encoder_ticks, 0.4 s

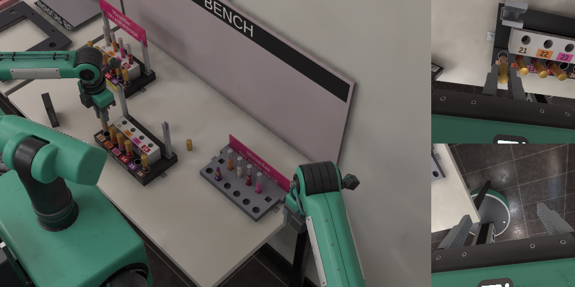R joints 109 62 -87 120 -72 103 -120, 460 -293 282, 0 0 -100, 0 -100 0, 110. L joints 108 94 -110 133 88 -90 43, 364 434 111, 0 0 -100, 7 -100 0, 16. Torso joints 563. Camera -81 -697 1434, 37 50 -78, 78 -63 -3
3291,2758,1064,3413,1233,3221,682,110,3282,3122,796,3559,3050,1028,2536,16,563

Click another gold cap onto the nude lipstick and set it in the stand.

3291,2759,1064,3414,1233,3221,683,110,3262,3123,783,3558,3027,1054,2535,0,563
